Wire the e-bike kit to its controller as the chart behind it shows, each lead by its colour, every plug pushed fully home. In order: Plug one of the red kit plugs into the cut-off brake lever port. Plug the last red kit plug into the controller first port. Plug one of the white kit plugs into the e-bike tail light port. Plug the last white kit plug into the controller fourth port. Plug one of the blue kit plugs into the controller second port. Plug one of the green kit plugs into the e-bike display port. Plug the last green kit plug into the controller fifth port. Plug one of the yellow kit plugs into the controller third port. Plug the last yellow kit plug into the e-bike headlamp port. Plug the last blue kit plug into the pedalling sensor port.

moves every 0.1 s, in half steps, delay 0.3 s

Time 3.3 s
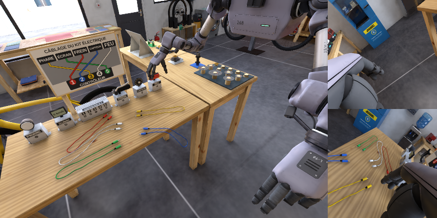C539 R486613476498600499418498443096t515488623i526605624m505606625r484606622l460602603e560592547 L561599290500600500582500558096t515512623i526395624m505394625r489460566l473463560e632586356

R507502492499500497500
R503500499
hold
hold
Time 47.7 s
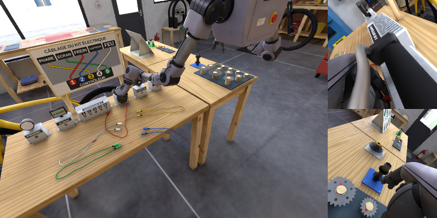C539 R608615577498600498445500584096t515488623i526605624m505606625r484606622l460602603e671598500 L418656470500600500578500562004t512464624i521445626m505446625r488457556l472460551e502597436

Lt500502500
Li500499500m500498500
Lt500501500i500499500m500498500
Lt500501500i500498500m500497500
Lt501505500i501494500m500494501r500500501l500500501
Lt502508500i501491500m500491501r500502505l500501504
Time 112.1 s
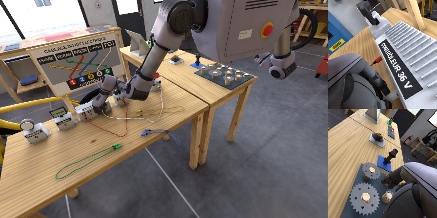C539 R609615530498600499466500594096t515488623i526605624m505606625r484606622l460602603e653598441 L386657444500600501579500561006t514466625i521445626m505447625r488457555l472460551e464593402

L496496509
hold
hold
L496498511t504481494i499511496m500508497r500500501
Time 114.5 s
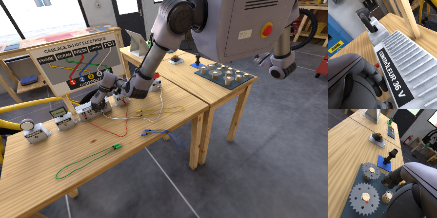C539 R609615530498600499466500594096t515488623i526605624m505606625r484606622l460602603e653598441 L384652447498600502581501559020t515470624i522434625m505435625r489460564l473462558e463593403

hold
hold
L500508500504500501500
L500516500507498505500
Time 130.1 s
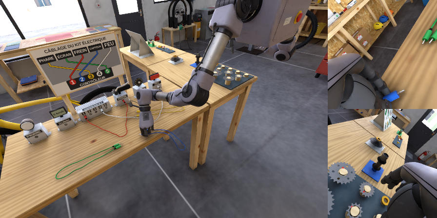C539 R624615571498600498442500582096t515488623i526605624m505606625r484606622l460602603e690598497 L462664397498600501493499600006t514466625i521445626m505445625r489459560l473462555e527589380

L478500502500508500500r500499498l500499498
L464500505500510500500
L458498509500512500500
L460500508500512500500
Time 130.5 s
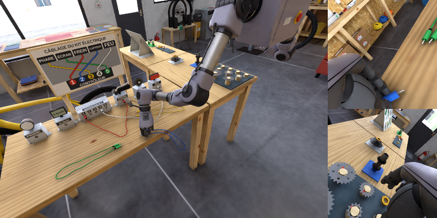C539 R625615571498600498442500582096t515488623i526605624m505606625r484606622l460602603e690598497 L462664397498600501494499600006t514466625i521444626m505445625r488459557l473461553e527589380

L462500509500512500500
L470500506500510500500
L486500503
hold
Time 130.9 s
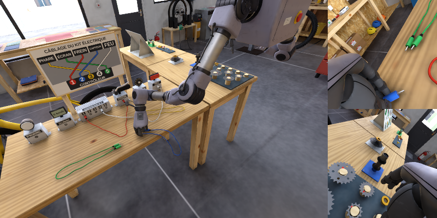C539 R625615571498600498442500582096t515488623i526605624m505606625r484606622l460602603e690598497 L454664399498600501502499600006t514465625i521444627m505446625r488458556l472461551e523590386

hold
hold
Lt502485495m500504498l500499500
L503500499t502492497i500503498m500499499r500501503l500500502
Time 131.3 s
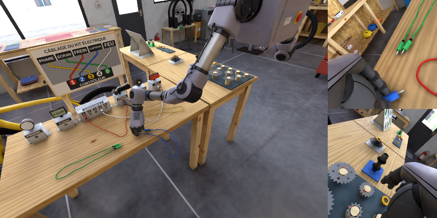C539 R625615571498600498442500582096t515488623i526605624m505606625r484606622l460602603e690598497 L450664400499600501507499600006t514465625i521444627m505446625r488458556l472461551e522590388

Lt502502499i501494499m500492500r500503506l500501504
L500500500499500502500t501507499i501488500m500490500r500504507l501503506
L499500502t501508500i501491499m500490501r500502507l501502506
L500500504t500506500i501495499m500495501r500499505
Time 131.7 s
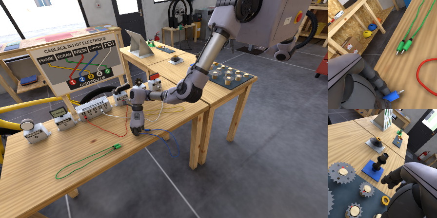C539 R624615571498600498442500582096t515488623i526605624m505606625r484606622l460602603e690598497 L450664400498600501507499600006t514465625i521444627m505445625r488458556l472460552e522590388

Lt500502500i500500499
hold
L503506499501500498500m500501500
L504510500
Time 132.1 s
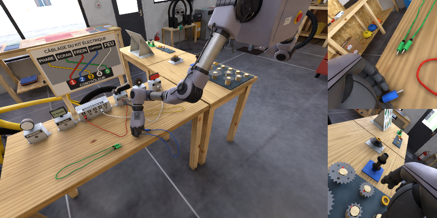C539 R625615571498600498442500582096t515488623i526605624m505606625r484606622l460602603e690598497 L450664400498600501507499600023t515472624i522434625m505434625r489461565l473463559e522590388

hold
hold
L504508501t501495499i500502499m500502499r500500499
L504510501t501491498i500504499m500504499r500500497l500500498
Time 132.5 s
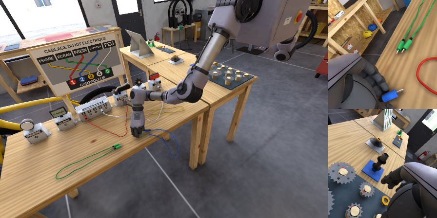C539 R624615571498600498442500582096t515488623i526605624m505606625r484606622l460602603e690598497 L450665400498600501507499600023t515472624i522434625m505435625r489460566l473463559e522591388

Lt501489497i500505499m500505498
Lm500503499r500500497l500500497
L505508498t501494499r500500497
Lt500502501i500498501m500499501l500500498
Lt500506502i500496501m500497501r500500497l500500498
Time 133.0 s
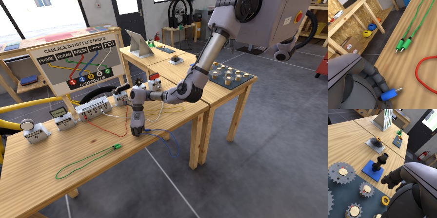C539 R624615571498600498442500582096t515488623i526605624m505606625r484606622l460602603e690598497 L450665400498600501507499600011t515465622i522439624m505439623r489460563l473463557e522591389

L506506500t500501501i500499501m500500501r500499498l500499499
L506504500t500496499i500501500m500502500r500499498l500499499
L504504500t500494499i500502500m500503500r500499498l500499498
Lt500494498i500503499m500504499r500499498
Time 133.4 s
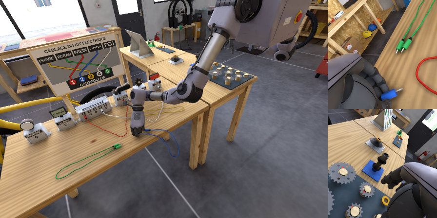C539 R624615571498600498442500582096t515488623i526605624m505606625r484606622l460602603e690598497 L450665400498600501507499600011t516465623i522439624m505438624r489460560l473463555e522591389

L502506501i500503500r500499498l500499498
L502508501r500499498
L504508501t501495499l500499499
Lt501494499l500499499
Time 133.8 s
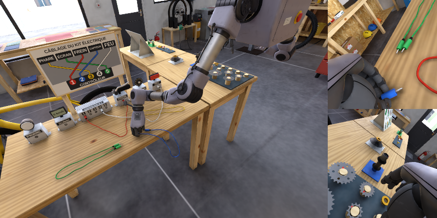C539 R624615571498600498442500582096t515488623i526605624m505606625r484606622l460602603e690598497 L450665400498600501507499600008t516463623i522440624m505440624r488458558l473462553e523591388

hold
Li500503499m500503499
L504508501
L504506501
L504504501
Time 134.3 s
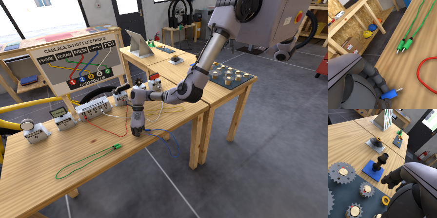C539 R624615571498600498442500582096t515488623i526605624m505606625r484606622l460602603e690598497 L450665400498600501507499600007t516463623i522440624m505441624r488457556l472460551e523591389

hold
hold
L497482503500510500500
L490460503500522500500
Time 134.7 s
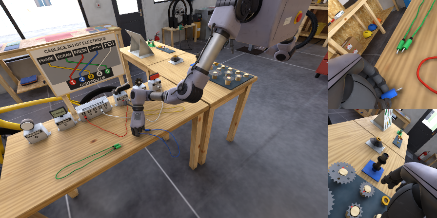C539 R624615571498600498442500582096t515488623i526605624m505606625r484606622l460602603e690598497 L450665400498600501507499600007t516463623i522440624m505441624r488457556l472460551e523591388

L481452504500538500500
L476456508500552500500
L474468511500556500500
L474474511500558500500
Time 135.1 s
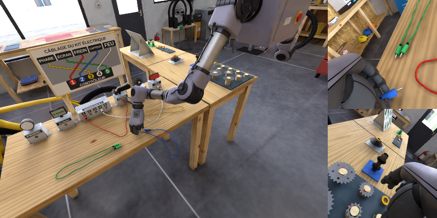C539 R625615571498600498442500582096t515488623i526605624m505606625r484606622l460602603e690598497 L449659400498600501519499598008t516463623i522440624m505441624r488457556l472460551e522589384

L473476509500560500500
L475478510500556500500t500493498i500504499
L479482509502548501500
L484488507502536501500
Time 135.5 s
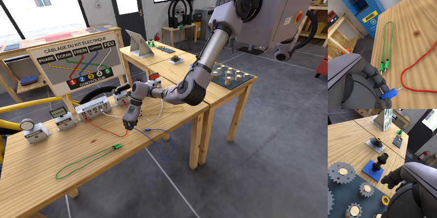C539 R625615571498600498442500582096t515488623i526605624m505606625r484606622l460602603e690598497 L443652403499600501558500581008t516463623i522440624m505441624r488457556l472460551e521582374

L492494503502518501500
L497498501
L500500500500500500500
hold
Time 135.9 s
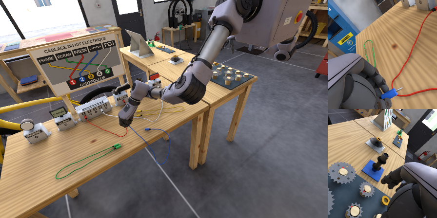C539 R625615571498600498442500582096t515488623i526605624m505606625r484606622l460602603e690598497 L439649404499600502581500558007t516463623i522440624m505441624r488457556l472460551e519574366

hold
hold
hold
B502503500
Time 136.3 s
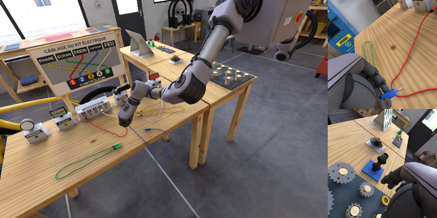C539 R625615571498600498442500582096t515488623i526605624m505606625r484606622l460602603e690598497 L439649405499600502582500558007t516463623i522440624m505441624r488457556l472460551e519573366

B509510500
B519519500
B529528500
B536535499
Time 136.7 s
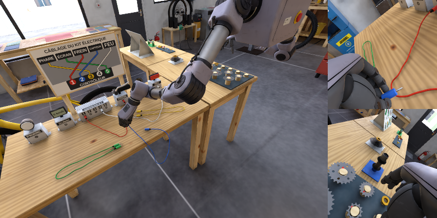C539 R624615571498600498442500582096t515488623i526605624m505606625r484606622l460602603e690598497 L439649405499600502581500558007t516463623i522440624m505441624r488457556l472460551e518573366

B541540499
B542541500
B542541500
B539538500
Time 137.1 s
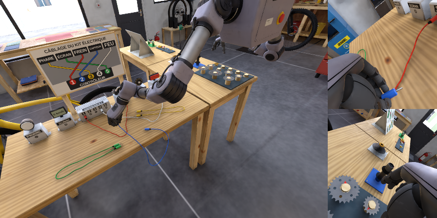C539 R605615574498600498443500582096t515488623i526605624m505606625r484606622l460602603e674598500 L420649408499600502582500558007t516463623i522440624m505441624r488457556l472460551e502573369

B532532500
B524524500
B515515500
hold
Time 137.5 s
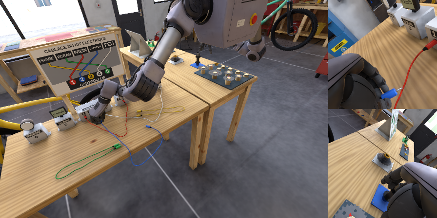C539 R580615579498600498442500582096t515488623i526605624m505606625r484606622l460602603e649598504 L394648413499600502582500558007t516463623i522440624m505441624r488457556l472460551e477573373

hold
hold
hold
hold
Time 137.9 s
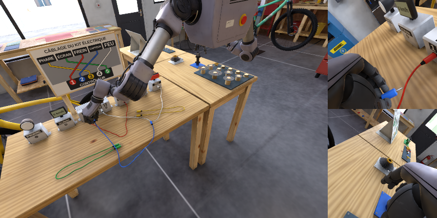C539 R573615580498600498443500582096t515488623i526605624m505606625r484606622l460602603e638598506 L387649414499600502582500558007t516463623i522440624m505441624r488457556l472460551e467573375

hold
hold
hold
L486508514500496500500
L473518530498490499500
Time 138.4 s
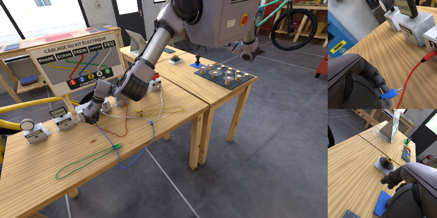C539 R574615580498600498442500582096t515488623i526605624m505606625r484606622l460602603e639598506 L388649414499600502582500558007t516463623i522440624m505441624r488457556l472460551e467573375

L465526546498488499500
L461528551498490499500
L458526553498494499500
L461520551
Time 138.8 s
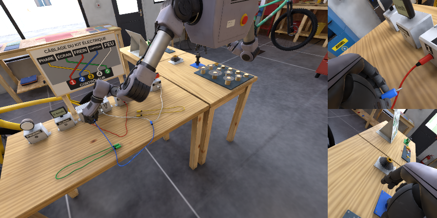C539 R573615580498600498443500582096t515488623i526605624m505606625r484606622l460602603e639598506 L384651418500600501579499562007t516463623i522440624m505441624r488457556l472460551e468579382

L469510542
L478504530
L486500518
L491500512
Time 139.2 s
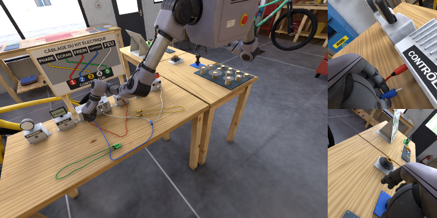C539 R573615580498600499443500582096t515488623i526605624m505606625r484606622l460602603e639598506 L375657429501600501576499565007t516463623i522440624m505441624r488457556l472460551e466590404

L495500507
hold
hold
hold
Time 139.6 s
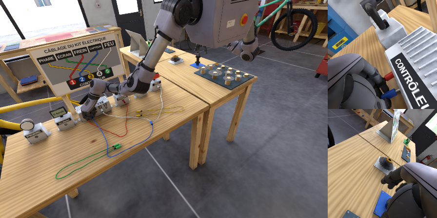C539 R573615580498600498443500582096t515488623i526605624m505606625r484606622l460602603e639598506 L373657433500600500576499565007t516463623i522440624m505441624r488457556l472460551e464590412

hold
hold
L499500502
L497500503
L496500505t501493498i500505499m500503500
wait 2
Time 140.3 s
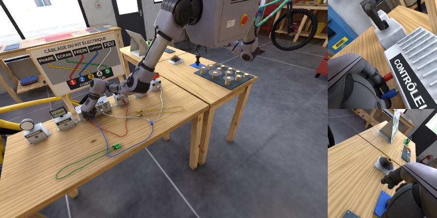C539 R573615580498600498443500582096t515488623i526605624m505606625r484606622l460602603e639598506 L373657433500600500576500565007t516463623i522440624m505441624r488457556l472460551e464591412

Lt502492498i500506499m500504499
hold
hold
L499498502
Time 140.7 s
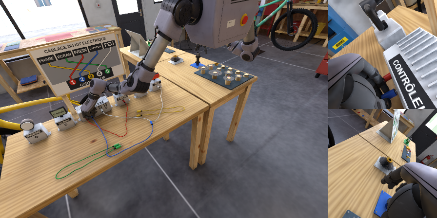C539 R573615580498600498442500582096t515488623i526605624m505606625r484606622l460602603e639598506 L372657434500600500576500565007t515463623i522440625m505441625r488457556l472460551e463591413

L500498500
L499498502
L499498504
hold
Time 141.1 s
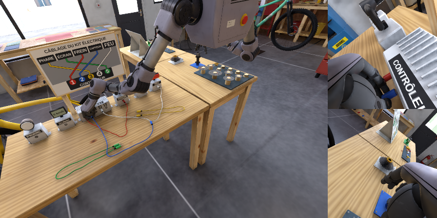C539 R573615580498600498442500582096t515488623i526605624m505606625r484606622l460602603e639598506 L372657434500600500576500565007t516463624i522440625m505441625r488457556l472460551e463591413

L499500504
hold
hold
L500498500
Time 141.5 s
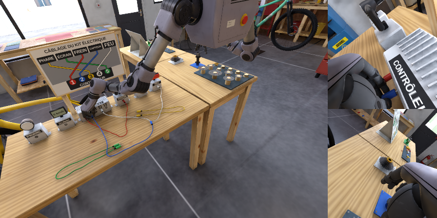C539 R573615580498600498442500582096t515488623i526605624m505606625r484606622l460602603e639598506 L372656434500600500576500565007t516463624i522440625m505441625r488457556l472460551e463590413

L501498498
hold
L499500502t501490497i499507498m500505498
L497500503
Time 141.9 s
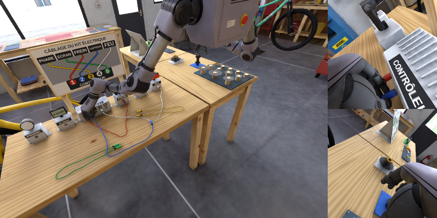C539 R573615580498600498443500582096t515488623i526605624m505606625r484606622l460602603e639598506 L372656434500600500576500565007t516463624i522440625m505441625r488457556l472460551e464590413

L497500503
hold
L499500502
hold
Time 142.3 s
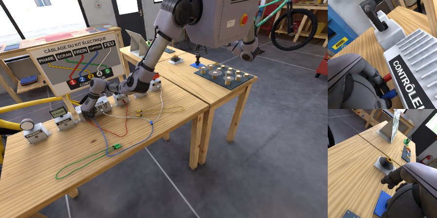C539 R573615580498600498443500582096t515488623i526605624m505606625r484606622l460602603e639598506 L372656434500600501576500565007t516463624i521441625m505442625r488457556l472460551e463590413

hold
L495498509502500501500
L492498514
L492498514
hold
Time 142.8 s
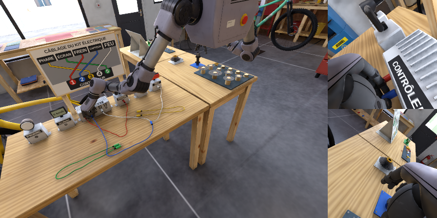C539 R573615580498600498442500582096t515488623i526605624m505606625r484606622l460602603e639598506 L372656434500600501576500565007t516463624i521441625m505442625r488457556l472460551e463590413

hold
hold
L495498509t503484494i499509497m500507497
L492496514501502503500t503481492i499511496m500509496
L491496518503502503500t504480492
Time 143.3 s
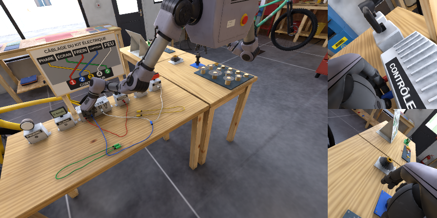C539 R573615580498600498442500582096t515488623i526605624m505606625r484606622l460602603e639598506 L371656436500600501576499565007t515463624i521441625m505442625r488457556l472460551e463590415

L488496521
L485494527m500510496
L485492528
L487494523504502501500
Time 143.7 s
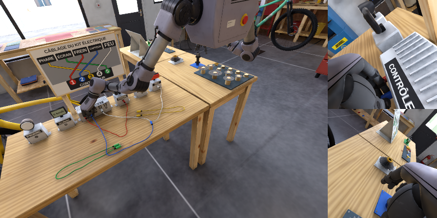C539 R574615580498600498442501582096t515488623i526605624m505606625r484606622l460602603e639598506 L371656436500600501576500565006t515462623i521441625m505442625r488457556l472460551e463590416

Lt503482493m500511495
hold
hold
L493496512
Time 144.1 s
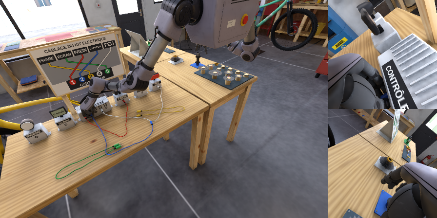C539 R574615580498600498442501582096t515488623i526605624m505606625r484606622l460602603e639598506 L370656437500600501576500565006t514462623i521441625m505441626r488457556l472460551e462590418

L498498506502500501500
L500500500498500499500
L504502495498500499500
L504502495
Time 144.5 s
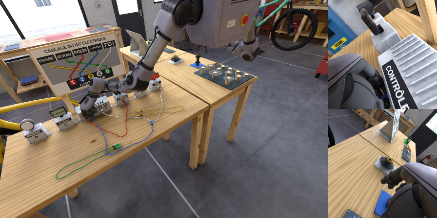C539 R574615580498600498443501582096t515488623i526605624m505606625r484606622l460602603e639598506 L370656437500600501576499565006t514462623i521441625m505441626r488457556l472460551e462590418

Lt502485494i499509497m500508496
Lt502482493i499510496m500509495
hold
Lt501486495i499508497m500507497
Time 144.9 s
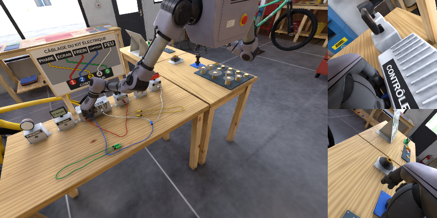C539 R573615580498600498443500582096t515488623i526605624m505606625r484606622l460602603e639598506 L370656437500600501576500565006t515462623i521441625m505442625r488457556l472460551e462590417

Lt500495498i500503499m500502499
Lt500501500i500499500m500499500
hold
Lt500501500i500499500m500499500
Li500499500m500499500
Lt500503500i500497500m500497500
Lt500506500i500495500m500494500r500501503l500501502
Lt500507500r500502506l500501504
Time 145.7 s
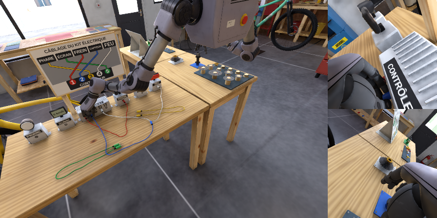C539 R573615580498600498442500582096t515488623i526605624m505606625r484606622l460602603e639598506 L371657436500600501576500565009t515465624i522440625m505441625r488457556l472460551e462590416

Lt500505500r500503507l500501504
Lr500501506l500501505
Lr500500504l500501504
L501496498t500500501r500500503l500501504
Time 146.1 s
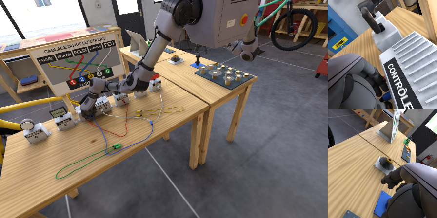C539 R573615580498600498442500582096t515488623i526605624m505606625r484606622l460602603e639598506 L371657436500600500576500565019t515470624i522435625m505436625r488459559l473461553e462590416

L508482490
L518466477502500501500
L531456452
L542454437502500501500
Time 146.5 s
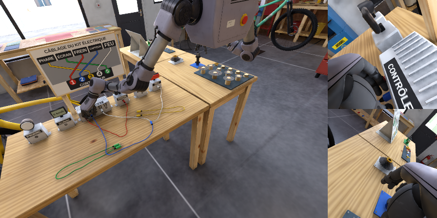C539 R573615580498600498443500582096t515488623i526605624m505606625r484606622l460602603e639598506 L371656436500600500576500565023t514472624i522434625m505434625r489460565l473462558e462590416

L543462439
L534474455
L519486477
L505496491
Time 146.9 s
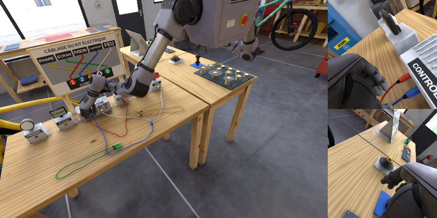C539 R573615580498600498442500582096t515488623i526605624m505606625r484606622l460602603e639598506 L377647427499600501576500565022t514472625i522434625m505434625r489460566l473462560e464586396

hold
hold
B499500500
B492499500
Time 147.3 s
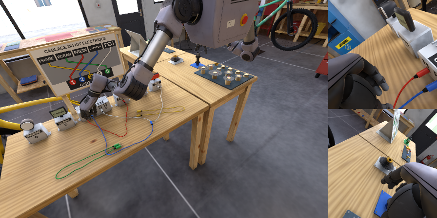C539 R573615580498600498443500582096t515488623i526605624m505606625r484606622l460602603e639598506 L382644421499600502576500565022t514472625i522434625m505434625r489460566l473462560e464579385

B480497500
B467495500
B455493500
B446492500
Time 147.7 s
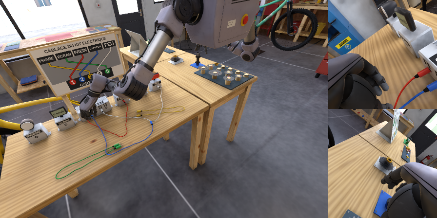C539 R574615579498600499443500582096t515488623i526605624m505606625r484606622l460602603e640598505 L382644420499600502576499565022t514472625i522434625m505434625r489460566l473462560e465579384

B441491500
B442492500
B444492500
B450493500
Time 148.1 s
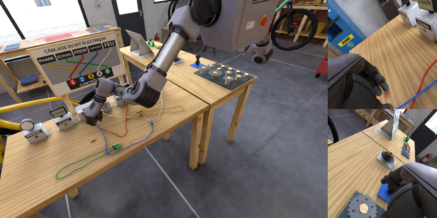C539 R589615564498600498443501582096t515488623i526605624m505606625r484606622l460602603e653598492 L398644404499600502576499565022t514472625i522434625m505434625r489460566l473462560e478579370

B461494500
B472496500
B487498500
hold
